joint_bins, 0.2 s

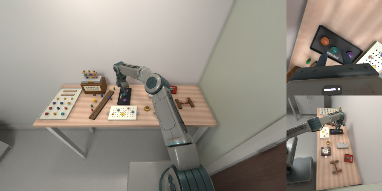R joints -9 70 48 50 -47 75 -81, 682 306 48, 0 0 -100, -81 -58 0, 46. Torso joints 533. Head 0 46. Camera 4 150 696, 70 0 -72, 0 -100 0

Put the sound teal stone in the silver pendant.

127 130 127 128 128 126 128 106 128 128 128
